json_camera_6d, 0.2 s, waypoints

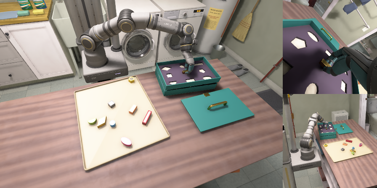R 267 -135 820, -2 67 74, 19 73 -66, 9, tips 13 28 104, 21 50 106, 6 49 106. Base. Camera 1478, 2 -65 -76
{"arm": {"position": [0.267, -0.135, 0.820], "rotation": [0.981, -0.133, 0.144, 0.195, 0.727, -0.658], "gripper": 0.009, "thumb": [0.013, 0.028, 0.104], "index": [0.021, 0.050, 0.106], "middle": [0.006, 0.049, 0.106]}, "base": [0.000, 0.000, 0.000]}

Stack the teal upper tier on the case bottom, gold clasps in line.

{"arm": {"position": [0.266, -0.133, 0.823], "rotation": [0.981, -0.133, 0.143, 0.195, 0.724, -0.662], "gripper": 0.000, "thumb": [0.013, 0.042, 0.099], "index": [0.019, 0.044, 0.103], "middle": [0.005, 0.042, 0.102]}, "base": [0.000, 0.000, 0.000]}
